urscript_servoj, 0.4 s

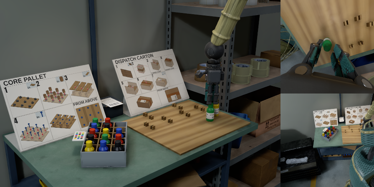R joints 144 22 -18 118 -18 -22 -32, 579 -478 119, -1 0 -100, 36 -93 0, 36. Torso joints 732. Base. Camera 368 1043 670, 33 -88 -33, -94 -35 0
servoj([2.5100, 0.3855, -0.3084, 2.0674, -0.3177, -0.3785, -0.5518])
rq_move(174)
set_torso([0.732])
set_base([0.000, 0.000, 0.0000])

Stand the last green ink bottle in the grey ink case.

servoj([2.4703, 0.3921, -0.3021, 2.0635, -0.3201, -0.3423, -0.5491])
set_base([0.000, 0.000, 0.0004])
